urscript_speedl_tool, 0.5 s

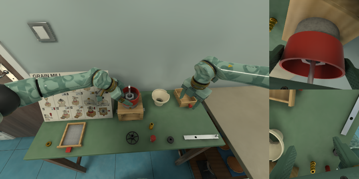R 276 457 339, -1 100 -1, 55 -1 -84, 70. L -42 478 394, 56 81 18, -31 1 95, 109. Base. Camera 1438, 0 73 68, 100 0 0

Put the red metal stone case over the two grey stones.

speedl(in_tool([0.000, 0.000, 0.000, 0.00, 0.00, 0.00]), a=5) # right
rq_move(93) # right
speedl(in_tool([0.042, -0.001, 0.058, 0.00, 0.00, 0.00]), a=5) # left
rq_move(93) # left
set_base([0.000, 0.000, 0.000])
